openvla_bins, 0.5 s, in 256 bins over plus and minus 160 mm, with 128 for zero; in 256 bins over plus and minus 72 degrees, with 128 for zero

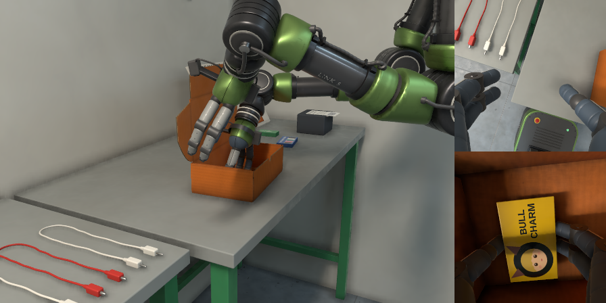R 23 67 1075, -14 93 33, 40 -25 88, 53, tips 0 -35 145, 12 34 147, -12 35 147. L -35 -16 750, -40 83 39, 27 -30 92, 69, tips 0 44 145, 12 -43 147, -12 -43 147. Base. Camera 387, -1 -96 -28

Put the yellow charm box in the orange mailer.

128 128 128 128 128 128 124 128 118 129 128 139 129 128 137 129 128 128 128 128 128 128 141 128 128 128 128 128 128 128 128 128 128 128 128
